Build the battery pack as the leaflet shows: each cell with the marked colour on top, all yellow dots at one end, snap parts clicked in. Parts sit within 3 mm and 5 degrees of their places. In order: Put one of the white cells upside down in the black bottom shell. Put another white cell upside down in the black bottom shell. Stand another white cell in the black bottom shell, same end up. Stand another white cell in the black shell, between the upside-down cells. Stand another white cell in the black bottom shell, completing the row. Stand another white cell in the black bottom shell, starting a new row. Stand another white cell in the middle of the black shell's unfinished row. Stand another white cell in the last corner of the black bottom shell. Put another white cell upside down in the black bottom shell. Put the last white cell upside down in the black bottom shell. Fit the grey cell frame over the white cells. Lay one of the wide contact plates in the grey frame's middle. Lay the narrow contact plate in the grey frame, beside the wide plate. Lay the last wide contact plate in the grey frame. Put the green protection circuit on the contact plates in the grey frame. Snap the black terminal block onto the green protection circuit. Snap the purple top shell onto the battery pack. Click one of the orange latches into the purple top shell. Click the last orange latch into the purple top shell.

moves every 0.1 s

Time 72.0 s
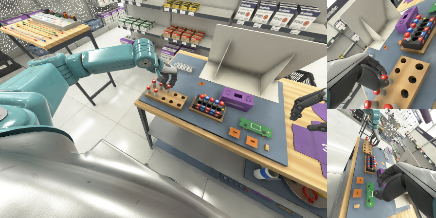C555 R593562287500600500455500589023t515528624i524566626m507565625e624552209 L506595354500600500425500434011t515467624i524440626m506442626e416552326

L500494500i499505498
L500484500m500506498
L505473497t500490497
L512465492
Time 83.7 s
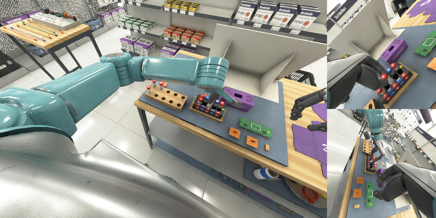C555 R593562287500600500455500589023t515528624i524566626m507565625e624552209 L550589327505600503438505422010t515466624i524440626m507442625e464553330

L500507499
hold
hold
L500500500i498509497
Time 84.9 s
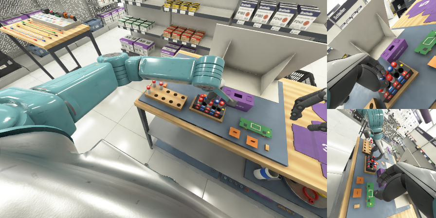C555 R593562287500600500455500589023t515528624i524566626m507565625e624552210 L548588328506600502435505424017t514469624i524436626m507438625e461554330

L472489517500513501500t501509500i500491500m500490500e460488509
L463492522500517501500i500494500e449489507
L460494524499519501500
L460495524499519502500t500501500
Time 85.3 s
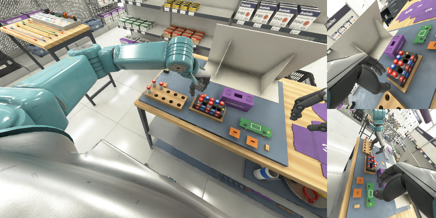C555 R593562287500600500455500589023t515528624i524566626m507565625e624552209 L533585337504600500419504442034t515477624i524429626m507429625e442549333

L460496524500518502500
L460499524500518501500
L460504524500519501500
L460508524500519502500
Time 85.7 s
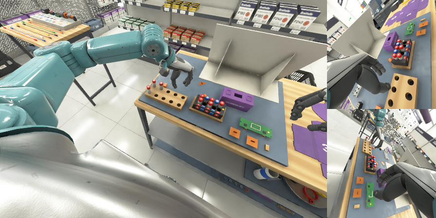C555 R593562287500600500455500589023t515528624i524566626m507565625e624552209 L517585347503600500406502465034t515478624i524429626m507429625e423546330

L460510524500519502500
L461510524500519502500
L461512523500519501500
L468515519500515501500
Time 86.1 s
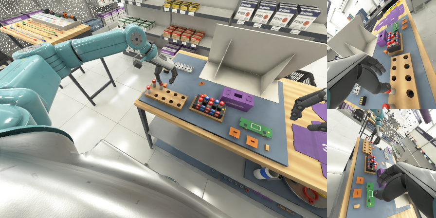C555 R593562287500600500455500589023t515528624i524566626m507565625e624552209 L500590357501600499400501491034t515478624i524429626m507429625e413546326

L479519512500510501500
L490516505501505501500
L497509502
hold
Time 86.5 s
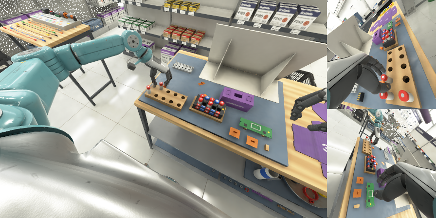C555 R593562287500600500455500589023t515528624i524566626m507565625e624552209 L496595359500600500400500497034t515478624i524429626m507429625e411547325

hold
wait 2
Lt500495500i500506500m500505500
hold
Lt500495500i500507500m500505500
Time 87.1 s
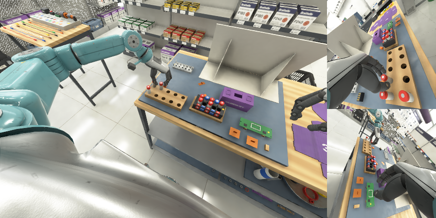C555 R593562287500600500455500589023t515528624i524566626m507565625e624552209 L496595359500600500400500497025t515474624i524434626m507433625e411547325

Lt500496500i500507500m500505500
Lt500496500i500507500m500505500
Lt500496500i500507499m500505500
Lt500496500i500507499m500505500
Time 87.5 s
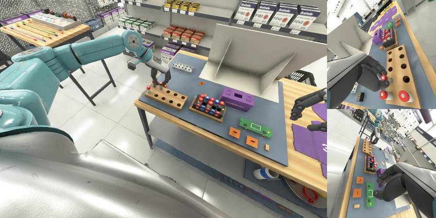C555 R593562287500600500455500589023t515528624i524566626m507565625e624552209 L496595359500600500400500497014t515469624i524442626m507439625e411547325

Lt500496500m500505500
Lt500501500i500501500m500506500
Lt500496499i499502499m499502499
Lt501490497i499504498m499503498
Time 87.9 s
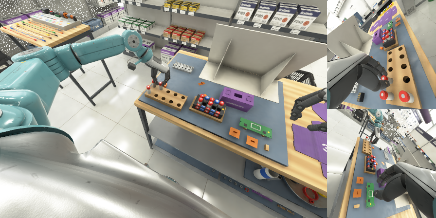C555 R593562287500600500455500589023t515528624i524566626m507565625e624552210 L496595359500600500400500497012t515470625i524444625m507442626e411547325

Lt501488497
L500494500i499504499m500503498
L500484500i499505499m500504498e500491502
L504472497500501500500m500505498
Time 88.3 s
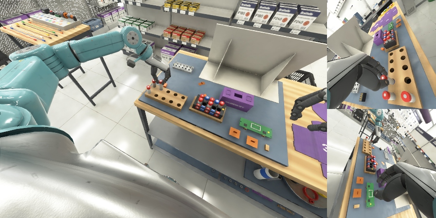C555 R593562287500600500455500589023t515528624i524566626m507565625e624552209 L496592359500600500400500497011t516468624i524443626m506441625e411546325

L511464493500503500500
L523465487500506500500
L535474480500508500500
L543482476499510500500
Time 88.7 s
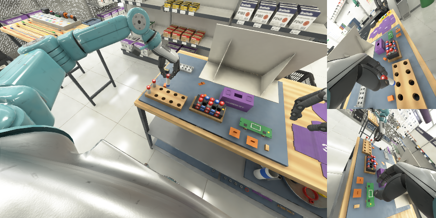C555 R593562287500600500455500589023t515528624i524566626m507565625e624552209 L507578353500600500400500506011t515468624i524443626m507441625e417542329

L545485475499511500500t500489497i498506498m499506498
L545485475500510500500e537494511
L544487474500510500500e539492509
L545490474500511499500
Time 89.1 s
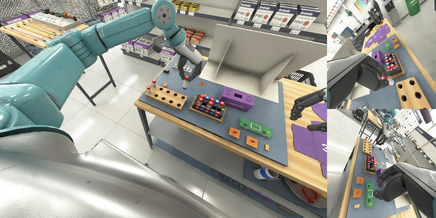C555 R593562287500600500455500589023t515528624i524566626m507565625e624552210 L526572342500600499402500522010t515468624i524444626m506441626e434541334

L546496474500511499500t501491498i499505498m500504498
L546501473500511500500
L546504473500511500500t501491497
L545505474500510499500
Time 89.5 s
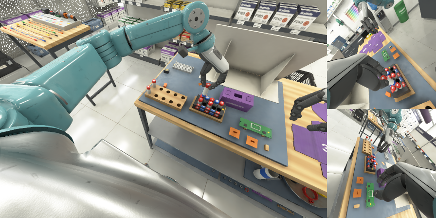C555 R593562287500600500455500589023t515528624i524566626m507565625e624552209 L545573331500600499407500537011t515468624i524444625m506441626e453541334

L544505475500510499500e544499493
L538506478500509500500t501489497i499506498m500505497
L529507483501507500500
L517507490501504499500t501488497
